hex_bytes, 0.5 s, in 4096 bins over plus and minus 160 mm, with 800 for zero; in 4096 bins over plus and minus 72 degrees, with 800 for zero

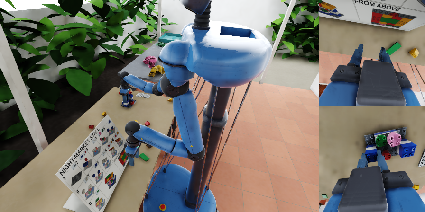R -245 833 1334, -1 100 0, 31 0 95, 30. L -101 811 683, 0 100 0, 28 0 96, 50. Base. Camera 898, 3 55 83, 100 -5 0

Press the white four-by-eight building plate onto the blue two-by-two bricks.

8038027878008008008C6800800800800800800782800800800
